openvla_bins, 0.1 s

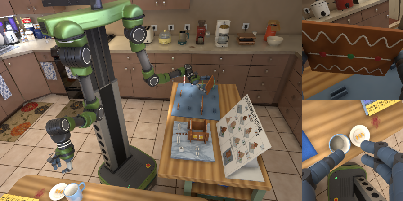R -442 333 937, -38 81 45, -82 -52 24, 23, tips 0 -21 145, 12 20 147, -12 20 147. L 450 -122 1491, 83 38 -42, -54 73 -41, 126, tips 0 71 146, 12 -75 146, -12 -74 146. Base. Camera 942, -6 -82 -57

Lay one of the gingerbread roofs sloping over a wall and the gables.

128 128 128 128 128 128 48 128 128 128 128 128 128 128 128 128 130 133 116 139 147 129 230 128 128 128 128 128 128 128 128 128 128 128 128
